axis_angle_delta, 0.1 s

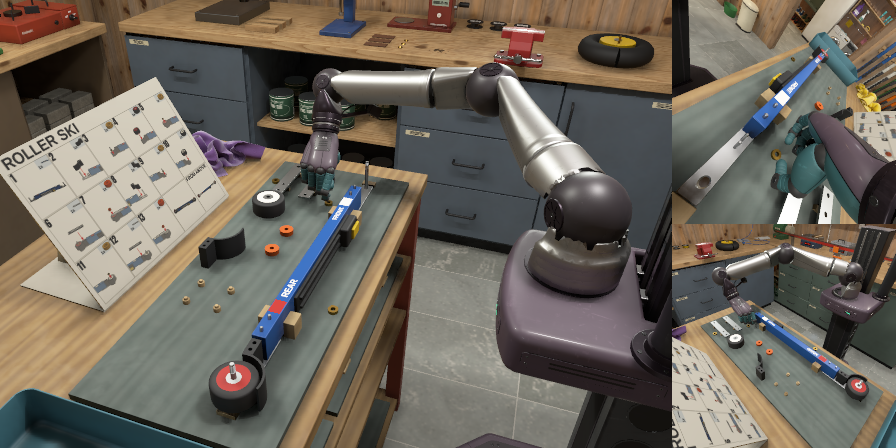R 548 -231 35, 0 1 -100, -17 98 1, 14, tips 17 26 107, 17 67 108, 6 44 74, -10 40 66, -21 39 60. Base. Camera 176 784 676, 27 -79 -55, -94 -33 1

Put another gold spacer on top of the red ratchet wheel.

position: 0.0 0.0 -0.3; gripper: 1.4; thumb: 0.0 0.0 0.0; index: 0.0 0.0 0.0; middle: 0.0 0.0 -0.1; ring: 0.0 0.0 -0.1; little: 0.1 0.0 -0.1
